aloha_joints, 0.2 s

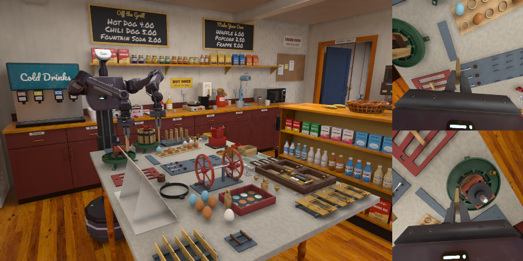R joints 107 -6 -123 75 -60 25 -152, 504 56 211, 0 0 -100, -58 -81 0, 10. L joints 111 30 -127 71 -71 25 108, 597 261 270, 0 0 -100, 36 93 0, 10. Torso joints 857. Base. Camera 2199 -317 621, -85 47 -22, 48 87 -1
[1.943, 0.520, -2.216, 1.235, -1.242, 0.444, 1.891, 0.09, 1.863, -0.109, -2.151, 1.303, -1.044, 0.431, -2.649, 0.09, 0.857, 0.000, 0.000, 0.000]

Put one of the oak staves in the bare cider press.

[1.942, 0.520, -2.216, 1.235, -1.242, 0.444, 1.891, 0.00, 1.835, -0.115, -2.166, 1.292, -1.025, 0.410, -2.648, 0.00, 0.857, 0.000, 0.000, 0.000]
